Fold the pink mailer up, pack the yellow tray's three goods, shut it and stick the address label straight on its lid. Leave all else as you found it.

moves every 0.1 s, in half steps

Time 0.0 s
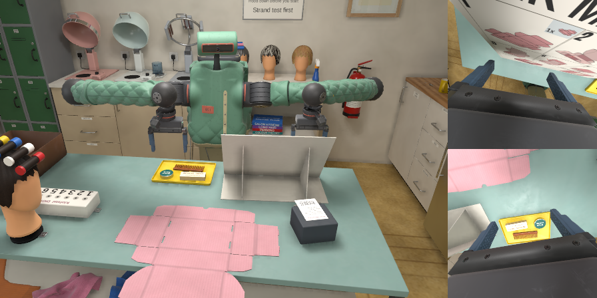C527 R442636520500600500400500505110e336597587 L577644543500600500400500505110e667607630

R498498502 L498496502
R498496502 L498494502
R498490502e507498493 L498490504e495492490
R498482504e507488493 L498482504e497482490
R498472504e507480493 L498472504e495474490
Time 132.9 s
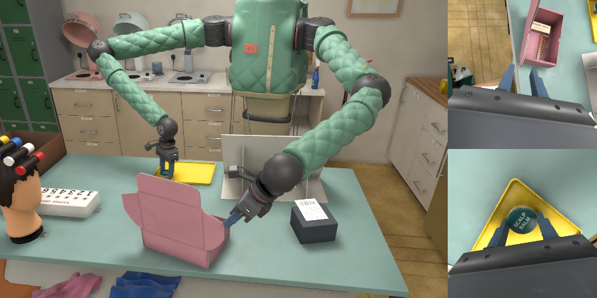C527 R429684557491599493433499575057e354563633 L497634417447581526542499591033e610572499

hold
hold
R503470501
R503442498
R508420486500496500500e499466491
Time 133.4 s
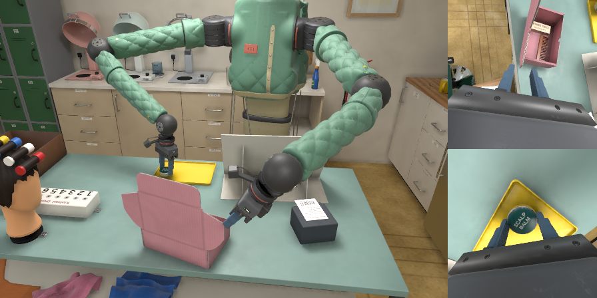C527 R429679557491599493433499575057e353561636 L497634417447581526542499591033e610572499

R514410470500492500500e503458475
R522412444500488500500
R529428421501486502500
R537458400501484502500
R542482382500484500500e542496382
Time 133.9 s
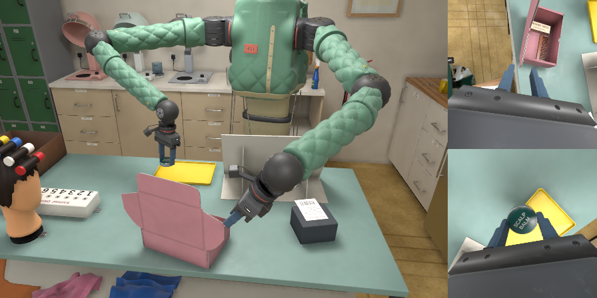C527 R435660540492599493426499567057e356553623 L497634417447581526542499591033e610572499

R544494377500484500500e553502376
R543494375500484500500e557502380
R545494376498484501500e562506384
R545496376497484499500e565512392
R544494377497484499500e570516396
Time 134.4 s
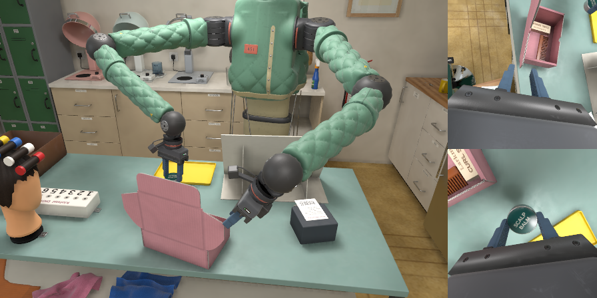C527 R446660506493599492417499555057e370552595 L497634417447581526542499591033e610572499

R542494378500484500500e577518396
R544496377500484500500e582520397
R541496380498484501500e583524406
R538498387497488499500e581524417
R538498390497492499500e586528419
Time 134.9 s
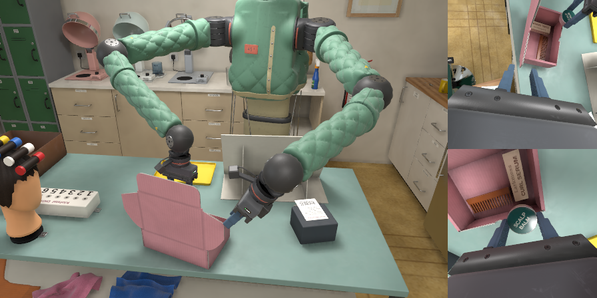C527 R457660474495600492410499543057e388555573 L497634417447581526542499591033e611572499

R534498395e592532420
R532500400498498501500e595536425
R529504409e593538433
R527512422e591542439
R515528448
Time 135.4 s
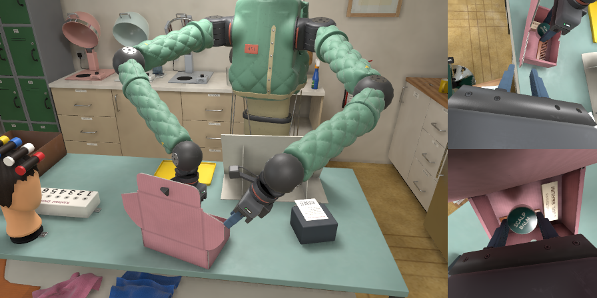C527 R465662448495600492409499541057e408560557 L497634417447581526542499591033e611572499

R506548475
R498564497
R495562503
R496554505e540550485
R498538504
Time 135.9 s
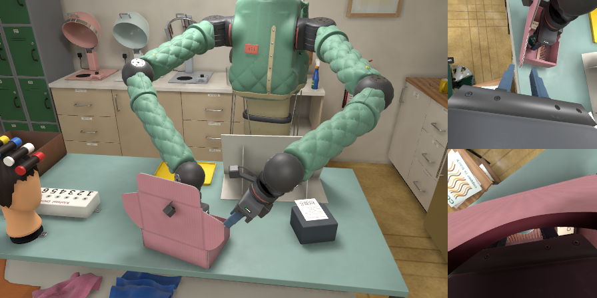C527 R466677445495599491409499541057e415570554 L497634417447581526542499591033e611572499

R499530503
R498526504
R498520504
R498516504
R499510503
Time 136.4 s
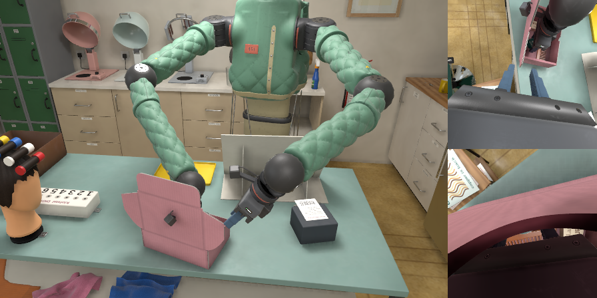C527 R466684445495599491409499541057e417574554 L497634417447581526542499591033e611572499

R499506503500500500512
hold
hold
hold
hold
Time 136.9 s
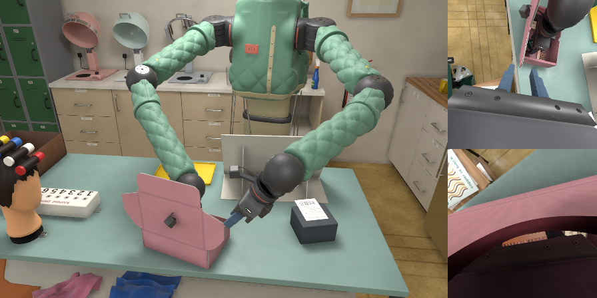C527 R466685445495599491409499541069e417575554 L497634417447581526542499591033e611572499

hold
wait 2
R498496504
R496496505
R496496505
hold
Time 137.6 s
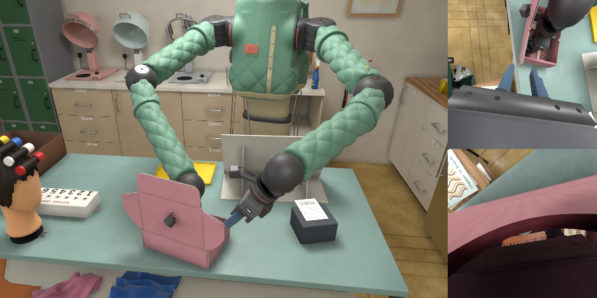C527 R466685445495599491409499541069e417575554 L497634417447581526542499591033e611572499

hold
R499476503 L496500505
R499454503e511488491 L490508506
R500426504e504472491 L480524513
R502408511e493464497 L469538519500500500497
